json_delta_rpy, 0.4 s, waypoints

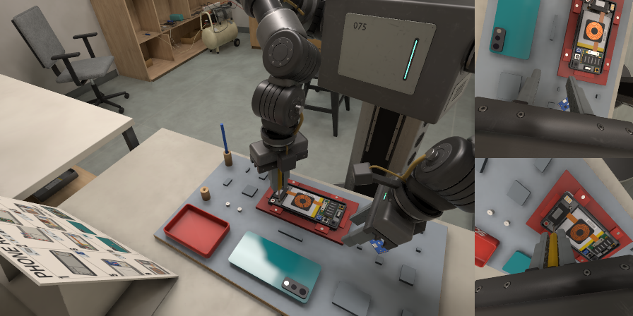R 523 12 88, 0 0 -100, -93 36 0, 14. L 526 197 102, 13 -45 -88, -96 -27 0, 42. Camera 849 308 552, -45 -61 -65, -74 66 -10

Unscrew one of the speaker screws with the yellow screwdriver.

{"right": {"position": {"x": 2.2, "y": -0.4, "z": -3.0}, "rotation": {"roll": 0.0, "pitch": 0.0, "yaw": 56.3}, "grip": 0.00}, "left": {"position": {"x": 0.4, "y": 0.1, "z": -0.8}}}
